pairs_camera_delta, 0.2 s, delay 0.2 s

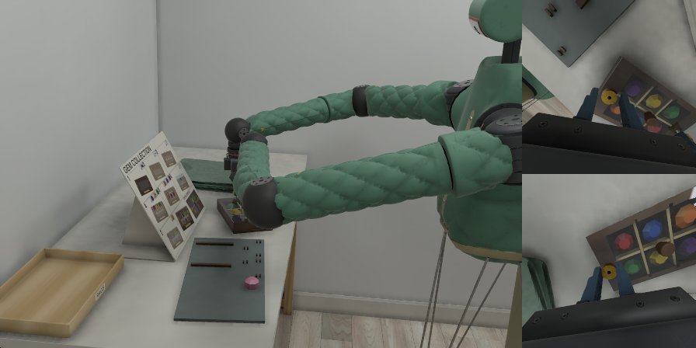R -82 57 2085, -3 95 30, 12 30 -94, 24. L -27 117 1910, -3 95 30, -59 -26 76, 38. Base. Camera 758, 3 -95 -30

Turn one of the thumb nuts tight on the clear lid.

R: position x=+0 y=+5 z=+1 grip=-10 | L: position x=+0 y=+2 z=+0 rotation rx=+0.1 ry=+0.0 rz=+0.1
